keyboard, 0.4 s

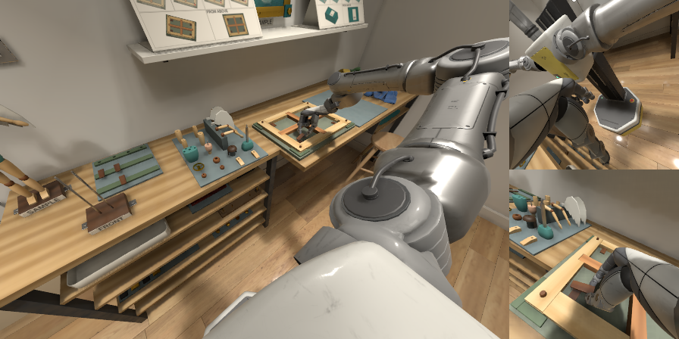R 227 455 678, -22 95 -22, -72 0 70, 7, tips 16 33 134, 17 63 136, 7 49 68, -11 46 60. L -440 284 -106, 0 100 0, -99 0 12, 104, tips 9 10 133, 25 -112 135, 6 -113 135, -11 -113 131. Base. Head -38 46. Camera 503, 0 72 69, 100 0 0

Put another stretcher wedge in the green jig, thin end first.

R> f2 x7 thumb 0 -5 1 index 0 4 1
